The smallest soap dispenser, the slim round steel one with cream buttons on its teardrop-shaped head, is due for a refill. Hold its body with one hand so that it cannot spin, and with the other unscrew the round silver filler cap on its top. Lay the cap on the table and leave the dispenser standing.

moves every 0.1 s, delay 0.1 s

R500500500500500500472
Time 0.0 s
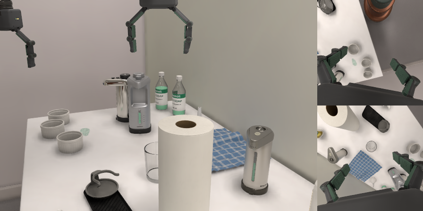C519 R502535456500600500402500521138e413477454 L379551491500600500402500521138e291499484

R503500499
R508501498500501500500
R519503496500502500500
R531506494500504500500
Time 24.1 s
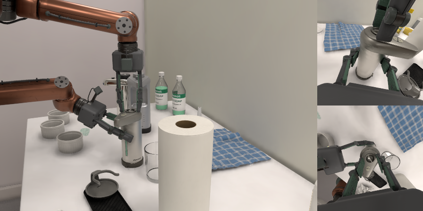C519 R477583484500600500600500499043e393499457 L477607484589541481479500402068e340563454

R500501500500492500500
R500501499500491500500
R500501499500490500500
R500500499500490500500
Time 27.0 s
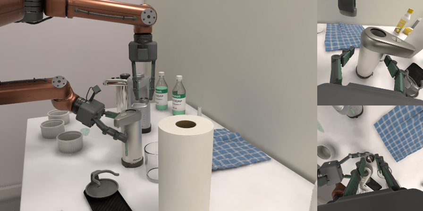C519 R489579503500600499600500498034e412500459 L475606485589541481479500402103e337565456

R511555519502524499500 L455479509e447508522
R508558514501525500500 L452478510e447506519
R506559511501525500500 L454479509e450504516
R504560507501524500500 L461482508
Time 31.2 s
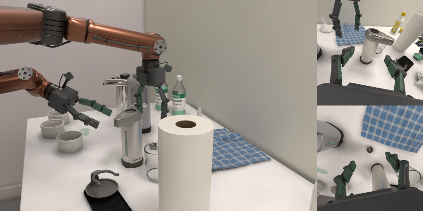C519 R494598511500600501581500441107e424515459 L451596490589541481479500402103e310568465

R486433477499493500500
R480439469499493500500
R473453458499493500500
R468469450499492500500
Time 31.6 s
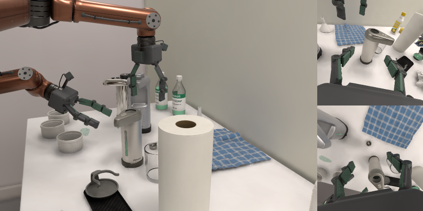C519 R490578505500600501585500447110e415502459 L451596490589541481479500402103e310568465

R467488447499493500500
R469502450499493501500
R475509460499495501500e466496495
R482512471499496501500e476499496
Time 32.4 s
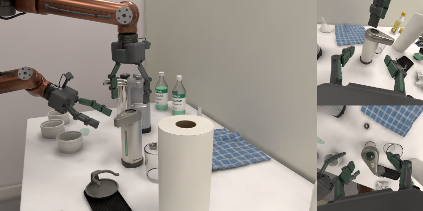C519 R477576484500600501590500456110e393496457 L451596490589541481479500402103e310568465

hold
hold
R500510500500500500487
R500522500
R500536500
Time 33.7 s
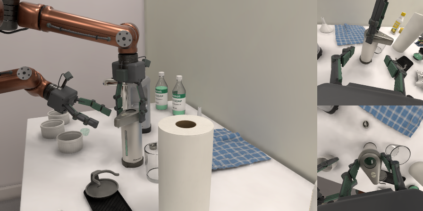C519 R477591484501600501590500456075e394505458 L451596489589541481479500402103e310568465

hold
R499510499
R499507499
R499501499
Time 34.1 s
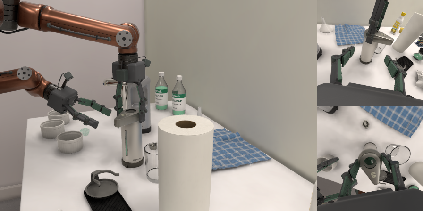C519 R477591484501600501590500456074e394505458 L451596489589541481479500402103e310568465

R499494499
R499487499e500489499 L501500500
R499480499
R500480499
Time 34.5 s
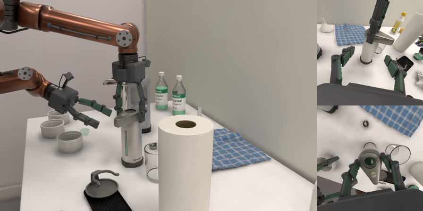C519 R477591484500600500590500456074e393505458 L451596490589541481479500402103e310568465

R500485499
R500491499
hold
hold
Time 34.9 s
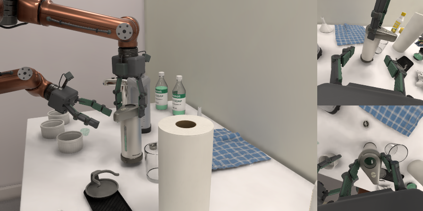C519 R477586484500600500590500456074e394501457 L451596489589541481479500402103e310568465

hold
hold
hold
R502498503
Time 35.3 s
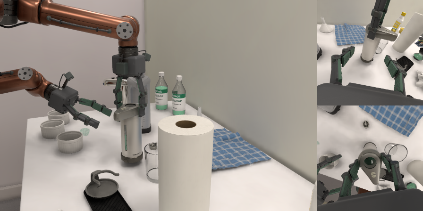C519 R477586484500600500590500456074e394501457 L451596489589541481479500402103e310568465

R504498506
R510496512
R516495517
R524494523
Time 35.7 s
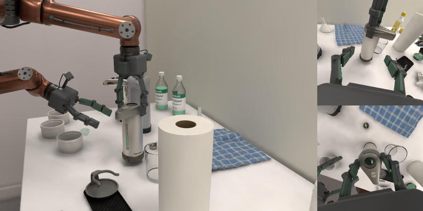C519 R479586486500600500590500456074e395501458 L451596489589541481479500402103e310568465

R532493526
R541492525501501499500
R550491522
R557491514
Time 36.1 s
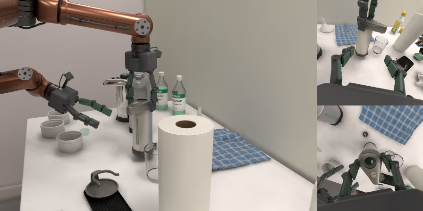C519 R488584494500600499590500456074e405502459 L451596490589541481479500402103e310568465

R562491505501501500500
R564492495
R564493485501501500500
R564494477501501499500
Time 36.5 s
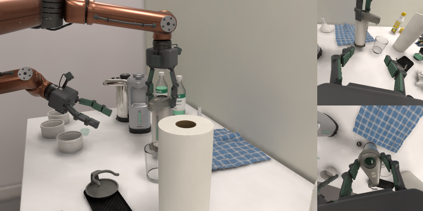C519 R507582496499600499589500455074e424504458 L451596490589541481479500402103e310568465

R561494471
R559495467500502499500
R557496463
R555497460
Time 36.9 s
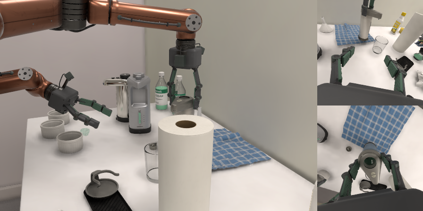C519 R525581488500600500589500453074e441505455 L451596490589541481479500402103e310568465

R554497458
R552498456501501500500
R551498455
R550499454
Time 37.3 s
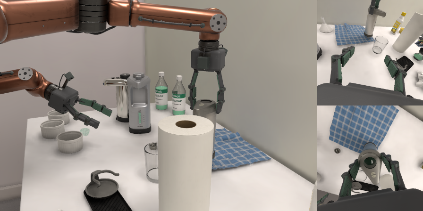C519 R542581476500600500588500453074e455506449 L451596490589541481479500402103e310568465

R548499454500501500500
R546500454500502499500
R544501454
R541503456
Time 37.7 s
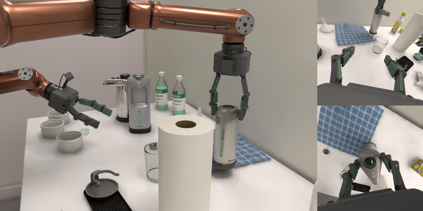C519 R557581463500600500587500451074e469508440 L451596490589541481479500402103e310568465

R538504459
R534507462500501500500
R529509467
R522513475
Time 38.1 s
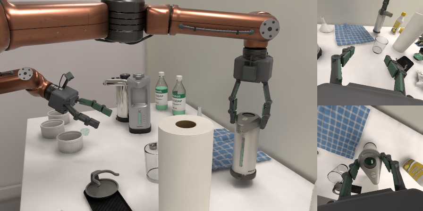C519 R569584450500600500587500451074e480510430 L451596489589541481479500402103e310568465

R515516482
R508515490
R503512495
R501509498
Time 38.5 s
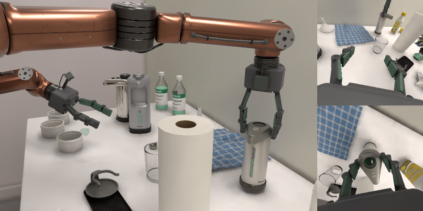C519 R574589445500600500587500450074e487514422 L451596489589541481479500402103e310568465

R499507500
hold
hold
hold
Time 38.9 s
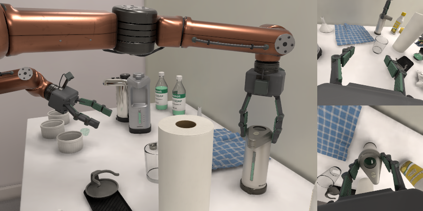C519 R574591445500600500587500450074e487516421 L451596489589541481479500402103e310568465

R499501499500500500528
hold
hold
hold
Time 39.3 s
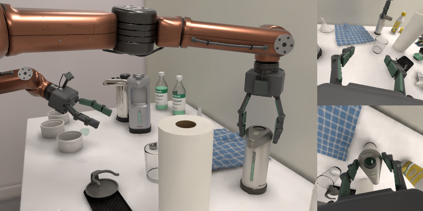C519 R574591445500600500587500450085e487516421 L451596489589541481479500402103e310568465

hold
R499499500
hold
hold
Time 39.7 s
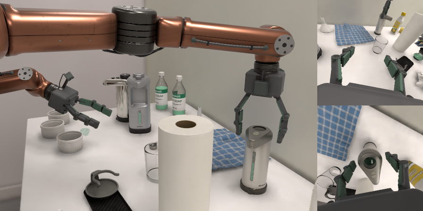C519 R574592445500600500587500450102e487516421 L451596489589541481479500402103e310568465

hold
R500498500
R500496500
R500490500
R499482500
R499470500
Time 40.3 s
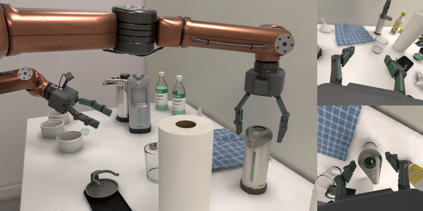C519 R574591445500600500587500450102e487516421 L451596489589541481479500402103e310568465

R499460500
R499453500
R499452499
R499456499
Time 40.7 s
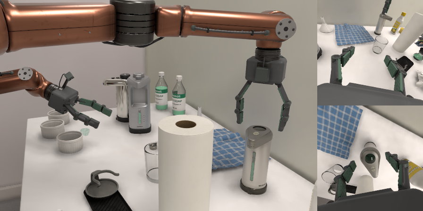C519 R574581445500600500587500450102e487510422 L451596489589541481479500402103e310568465

R499464499
R499476499
hold
R499494500
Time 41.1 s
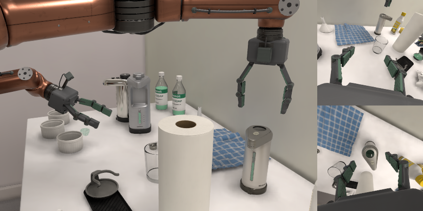C519 R574569445500600500587500450102e487504421 L451596489589541481479500402103e310568465

hold
hold
hold
hold
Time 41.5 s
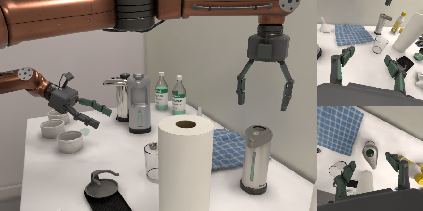C519 R574568445500600500587500450102e487503421 L451596489589541481479500402103e310568465

hold
hold
hold
hold
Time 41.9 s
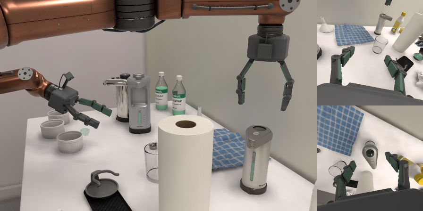C519 R574568445500600500587500450102e487503421 L451596489589541481479500402103e310568465

hold
hold
hold
hold
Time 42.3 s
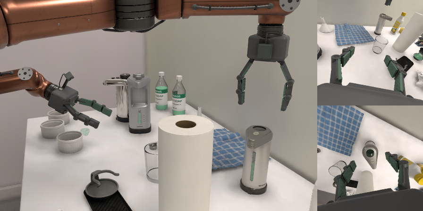C519 R574568445500600500587500450102e487503421 L451596489589541481479500402103e310568465

done
